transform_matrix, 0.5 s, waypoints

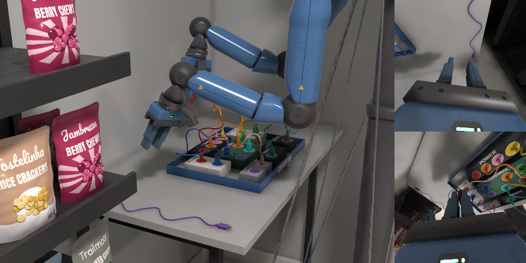R 510 20 1032, 0 28 -96, -54 -81 -24, 11. L 469 336 969, 41 13 -90, 24 94 24, 32. Base. Camera -293 1459 1468, 45 -83 -33, -88 -48 -1
right matrix: 0.841 -0.542 -0.003 0.510 -0.519 -0.807 0.284 0.020 -0.156 -0.237 -0.959 1.032; gripper: 0.011
left matrix: -0.878 0.243 0.413 0.469 0.320 0.939 0.127 0.336 -0.357 0.244 -0.902 0.969; gripper: 0.032
base: 0.000 0.000 0.000

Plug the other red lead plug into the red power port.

right matrix: 0.737 -0.513 -0.440 0.479 -0.419 -0.858 0.298 0.016 -0.530 -0.035 -0.847 0.925; gripper: 0.000
left matrix: -0.878 0.243 0.413 0.469 0.320 0.939 0.127 0.335 -0.356 0.244 -0.902 0.969
